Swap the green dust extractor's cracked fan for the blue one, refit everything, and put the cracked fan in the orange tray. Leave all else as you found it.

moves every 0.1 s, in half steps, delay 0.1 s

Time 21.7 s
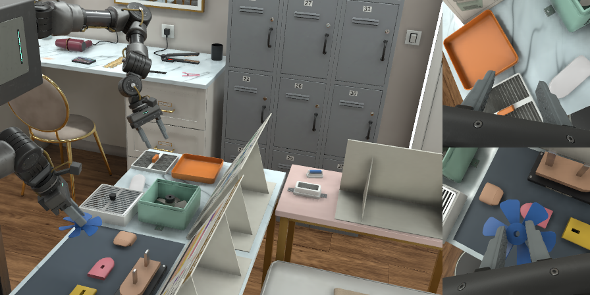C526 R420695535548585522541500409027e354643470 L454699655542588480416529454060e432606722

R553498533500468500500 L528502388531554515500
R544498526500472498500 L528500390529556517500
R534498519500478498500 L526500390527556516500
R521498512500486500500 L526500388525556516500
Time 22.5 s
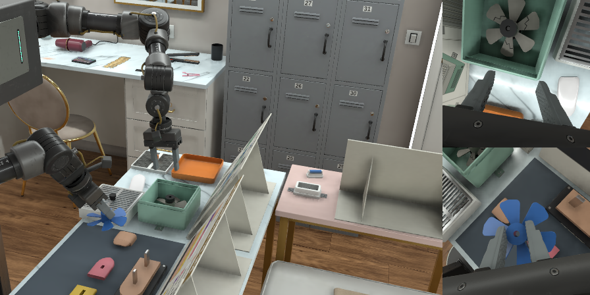C526 R433695542541585533563500423027e363643474 L466700611509599494408510537060e448600663

L516504435511538513500
L512514455507528509500
L507528472
L503528488500504500500
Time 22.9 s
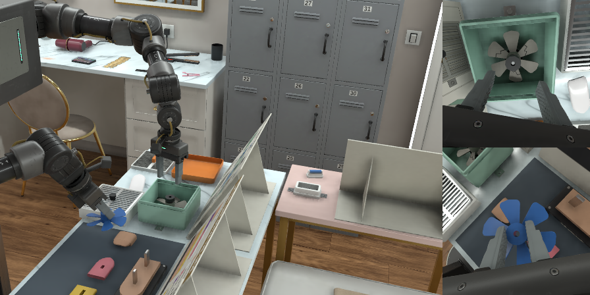C526 R433695541541585533563500423027e363643474 L468702599499600500418499558060e445602646

L502516498
hold
hold
hold
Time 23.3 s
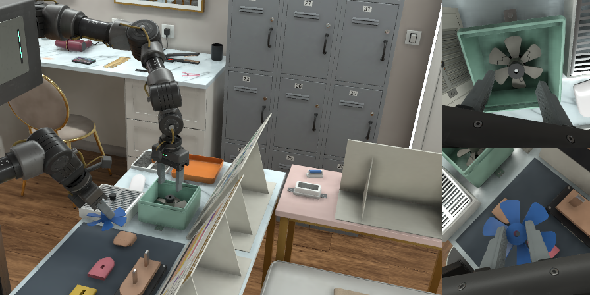C526 R433695542541585533563500423027e363643474 L469705598500600500419500558060e445604645

R500500500 L500508500500512500491
L500518500500522500500
L500526500500530500500
L500526500500532500500
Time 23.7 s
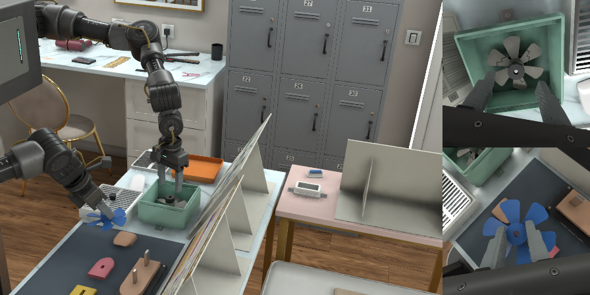C526 R433695542541585533563500423027e363643474 L469707598500600500423500564052e445605644

L500528500500528500500
L500528500500520498500
L500534500
L500536500500504500500
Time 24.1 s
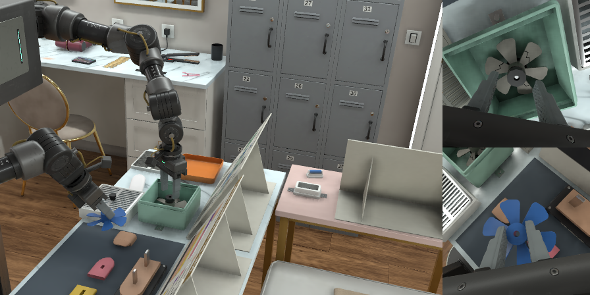C526 R433695542541585533563500423027e363643474 L469713598500600500438500578051e444609642

L500526502
hold
hold
L500498500500500500460
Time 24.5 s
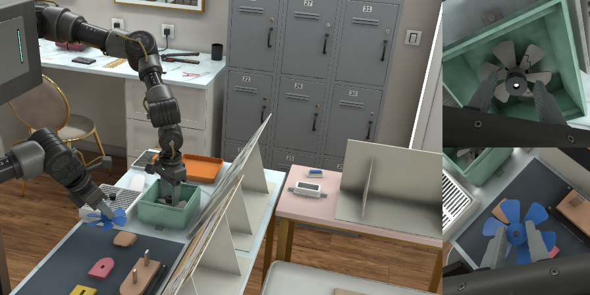C526 R433695542541585533563500423027e363643474 L469717598500600500438500579051e443611641

L500498500500500500460
L500500500500500500460
L500500500500500500469
hold
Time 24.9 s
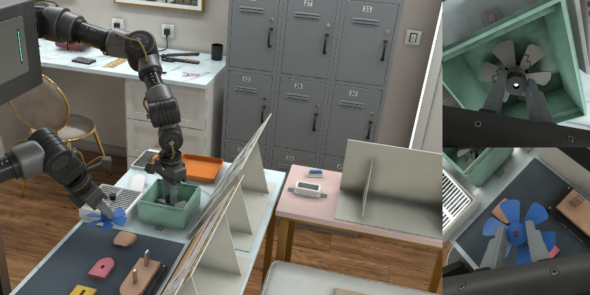C526 R433695542541585533563500423027e363643474 L469717598500600500438500579028e443611641

hold
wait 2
L500500500500456500500
L500500500500414500500
L500500500500392500500
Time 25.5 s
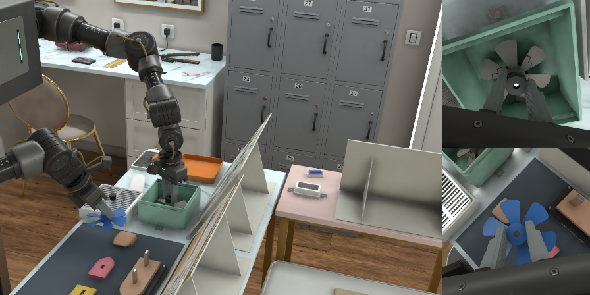C526 R433695542541585533563500423027e363643474 L469717598500600500424500566028e443612641

L500500500500390500500
L500500500500388500500
L500500500500390500500
L500500500500390500500
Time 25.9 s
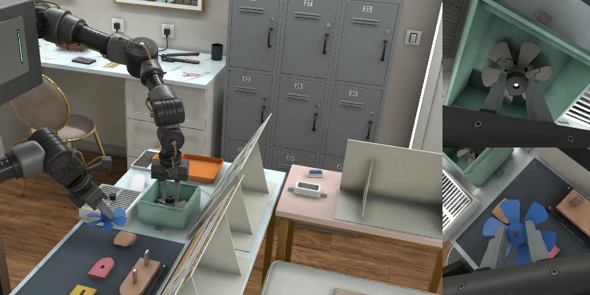C526 R433695542541585533563500423027e363643474 L469717598500600500400500494028e443617644

L500500500500390500500
L500500500500390500500
L500500500500390500500
L500500500500390500500
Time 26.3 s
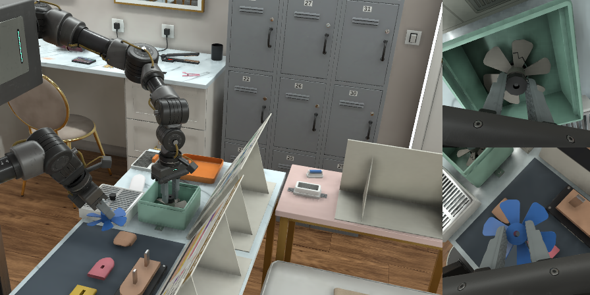C526 R433695542541585533563500423027e363643474 L469717598500600500440500420028e442623646

L500500500500390500500
L500500500500390500500
L500500500500390500500
L500500500500388500500e500502498
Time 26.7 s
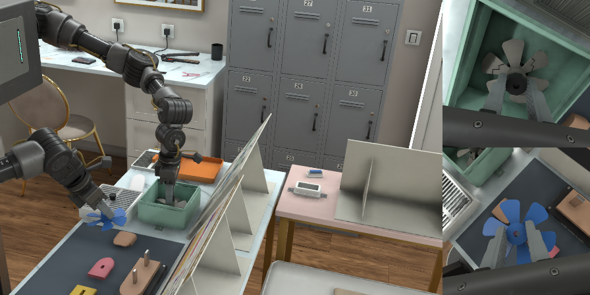C526 R433695542541585533563500423027e363643474 L469717598500600500514500401028e440628647

L500500500500390500500
L500500500500392500500e500500500
L500500500500390500500e500498498
L500500500500388500500e503494494
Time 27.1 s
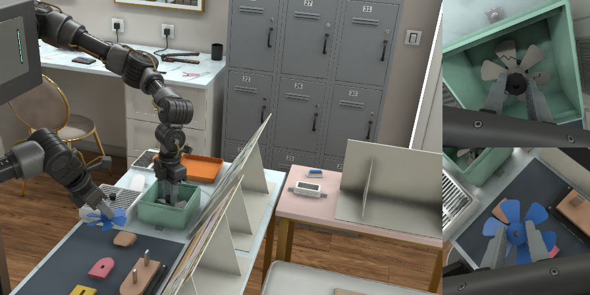C526 R433695542541585533563500423027e363643474 L469717598500600500572500431028e440628647

L500500500500388500500
L500500500500390500500e500500498
L500500500500388500500e500498500
L500500500500390502500e500498498
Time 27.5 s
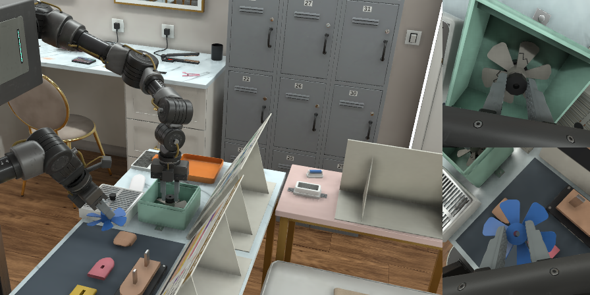C526 R433695542541585533563500423027e363643474 L469717598500600500599499512028e441627646

L500500500500390500500e500498498
L500500500500390500500e500496498
L500500500500388500500
L500500500500390500500e500500500
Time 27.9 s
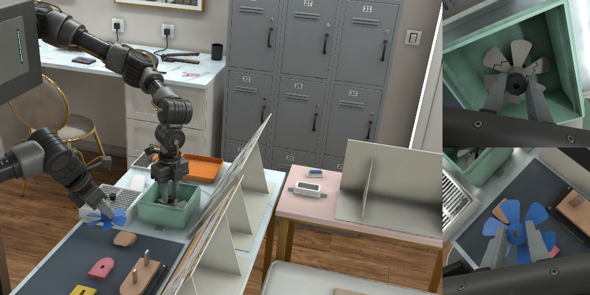C526 R433695542541585533563500423027e363643474 L469717598500600500570499572028e441627646

L500500500498396500500
L500500500498432500500
L500500500500472500500
hold
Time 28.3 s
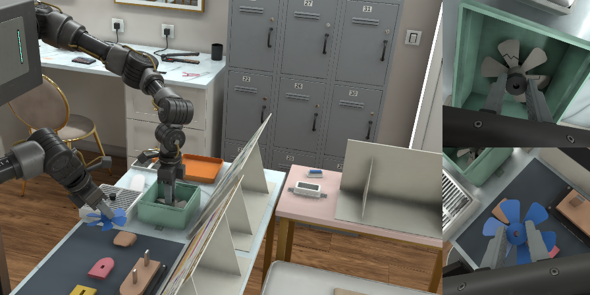C526 R433695542541585533563500423027e363643474 L469717598500600501518499598028e440628646

hold
hold
L500500500498500500510
hold
hold
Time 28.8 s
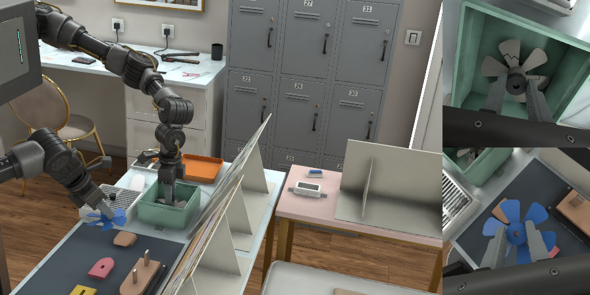C526 R433695542541585533563500423027e363643474 L469717598500600500518500598028e440628646

hold
hold
hold
L500500500500524500500
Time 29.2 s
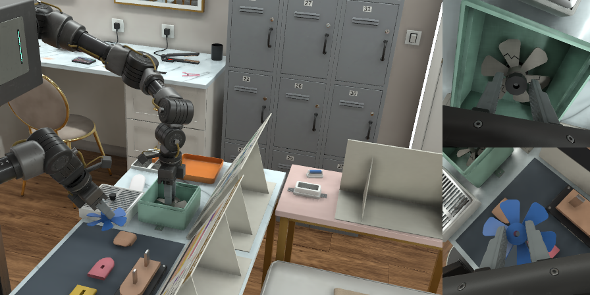C526 R433695542541585533563500423027e363643474 L469717598500600500518500598038e440628647

L500500500500564500500
L500500500500598500500e507476493
L500498500500608500500
L500498500500610500500
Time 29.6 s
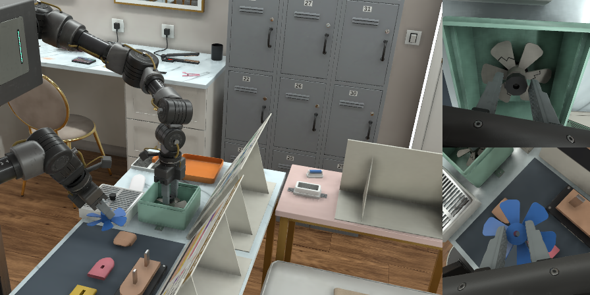C526 R433695542541585533563500423027e363643474 L469717598500600500561500579038e441625646

L498500500500610500500
L498500500500610500500
L500498500500610500500
L500498500500610500500e505472490
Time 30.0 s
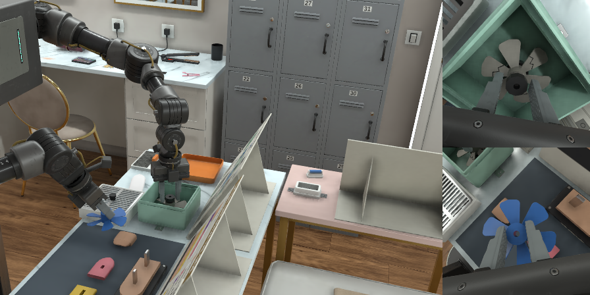C526 R433695542541585533563500423027e363643474 L469717598500600500599500514038e442621645

L500500500500610500500
L500500500500610500500
L500500500500608500500
L500498500498608500500
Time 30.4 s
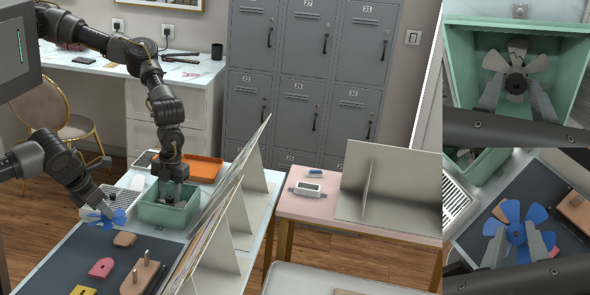C526 R433695542541585533563500423027e363643474 L469717598500600500586500448038e443617643

L500498500498610500500
L500500500500610500500
L500500500500610498500e501488492
L498500500500610500500e500502500
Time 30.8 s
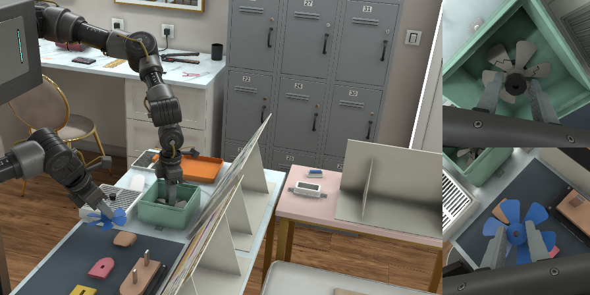C526 R433695542541585533563500423027e363643474 L469717598500600500516500401038e443611641

L500500500500608500500e500502502
L502500502500608500500e500500498
L500500502498610500500e502496502
L500498500498612500500e502498502
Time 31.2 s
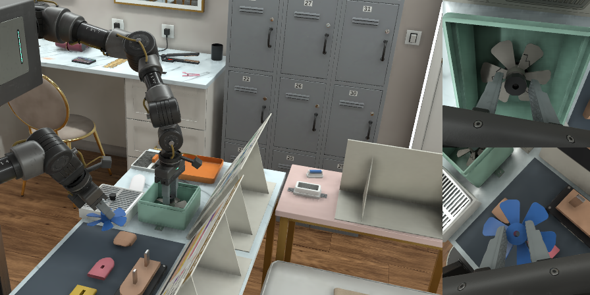C526 R433695542541585533563500423027e363643474 L469717598500600500452500413038e443612641

L500498500500610500500e500502502
L500500500500608500500e500504498
L500500500500610500500e500500498
L500500500500610500500e498496500
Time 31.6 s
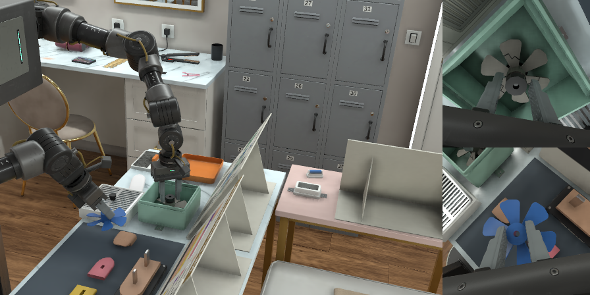C526 R433695542541585533563500423027e363643474 L469717598500600500404500471038e443612641

L500500500500610500500e498502504
L498500500500588500500
L500500502500548500500
hold
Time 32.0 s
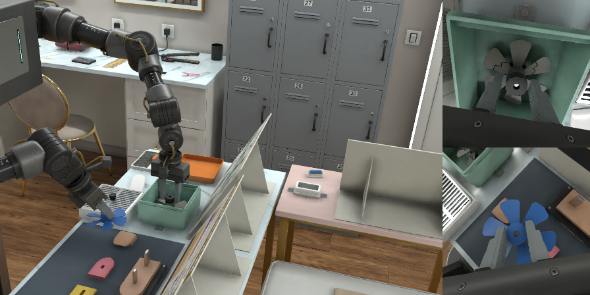C526 R433695542541585533563500423027e363643474 L469717598500600500409500542038e443612641

hold
L500500500500498500462
hold
hold
